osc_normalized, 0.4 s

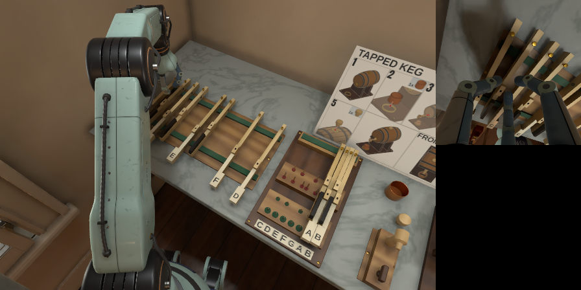R 598 141 70, -1 0 -100, -38 -93 1, 26, tips 0 -21 146, 18 11 146, -18 10 146. Base. Camera -52 -169 743, 54 12 -84, 17 -98 -2

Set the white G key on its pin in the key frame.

[0.052, 0.138, -0.050, 0.000, 0.000, 0.000, 0.63, 0.000, 0.000, 0.000, 0.000, 0.000, 0.000, 0.000, 0.000, 0.000, 0.000, 0.000, 0.000]
